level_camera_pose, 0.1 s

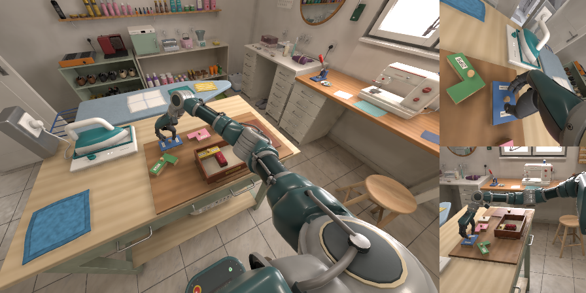R -248 501 500, 0 100 0, -100 0 1, 30, tips 15 24 125, 24 69 126, 6 69 126, -10 40 66, -21 39 60. Base. Head -26 48. Camera 570, 0 75 66, 100 0 0
R438625375500600500400500501030t500500500i500500500m500500500r500500500l500500500 B500500500 E500500

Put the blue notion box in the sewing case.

R438629375500600500400500501021t500505500i500493500m500495500r500500499l501500499
